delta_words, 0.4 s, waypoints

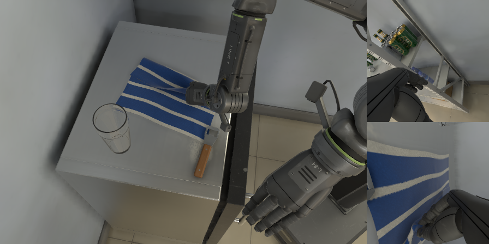R 59 743 516, 22 76 61, -97 15 17, 0, tips 13 31 105, 18 43 105, 4 43 106, -10 38 103, -23 39 92. L 143 455 133, 0 100 0, 83 0 56, 81, tips 13 10 103, 18 -89 104, 3 -90 105, -11 -90 102, -24 -88 86. Camera 775, 1 87 50, 100 -1 0

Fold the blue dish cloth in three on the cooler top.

R left 2 down 1 near 5 tipaway 3 tipright 1 open 26t499488499i499517500m500516500r499517500l499521500 L away 1 tipaway 0
